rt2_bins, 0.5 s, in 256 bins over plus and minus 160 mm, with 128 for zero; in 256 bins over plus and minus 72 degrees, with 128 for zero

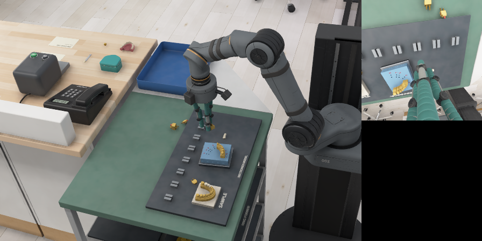R 106 -441 90, -2 3 -100, -83 -56 0, 19. Base. Camera 1315 -8 1255, -69 -30 -66, -33 94 -9

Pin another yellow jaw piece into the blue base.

0 185 147 122 130 124 206 229 128 128 128
